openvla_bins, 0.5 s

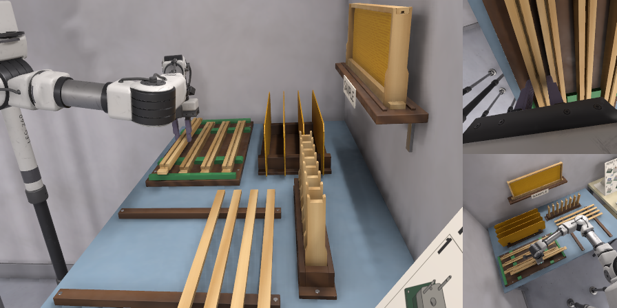R -152 -52 1233, 7 93 36, 99 -2 -15, 26. Base. Camera 458, -7 -93 -36

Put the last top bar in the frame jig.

117 123 169 128 128 128 3 128 128 128
